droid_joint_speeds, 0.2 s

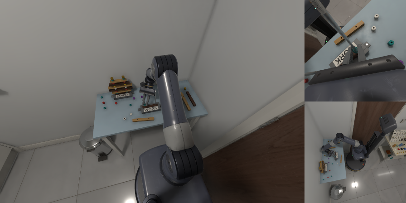R joints 2 64 62 21 95 24, 492 68 63, -61 37 -70, 52 85 0, 16. Torso joints 462. Base. Head -14 53. Camera 14 135 719, 59 -15 -79, -25 -97 0

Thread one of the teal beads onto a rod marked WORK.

[-0.01, 0.14, -0.02, 0.00, -0.13, -0.06, 0.69, 0.000, 0.000, 0.000, 0.00, 0.00, 0.00]
